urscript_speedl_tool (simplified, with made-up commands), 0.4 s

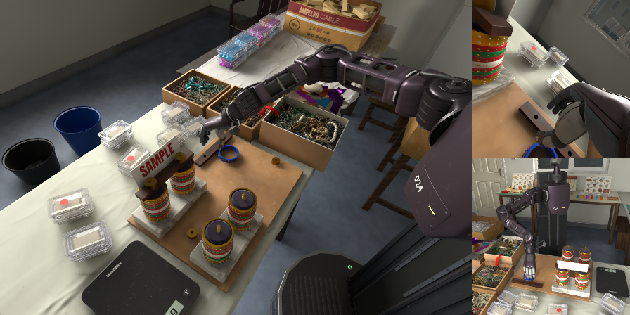R -31 611 615, -3 100 -9, -92 1 39, 40, tips 12 13 105, 17 66 105, 3 65 105, -10 66 103, -23 68 92. Base. Camera 693, 6 73 68, 100 -8 0

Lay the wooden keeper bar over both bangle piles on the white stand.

speedl(in_tool([-0.037, 0.036, 0.044, -0.04, 0.00, 0.30]), a=5)
rq_move(129)
set_thumb([0.000, 0.000, 0.000])
set_index([0.000, 0.000, 0.000])
set_middle([0.000, 0.000, 0.000])
set_ring([0.000, 0.000, 0.000])
set_little([0.000, 0.000, 0.000])
set_base([0.000, 0.000, 0.000])
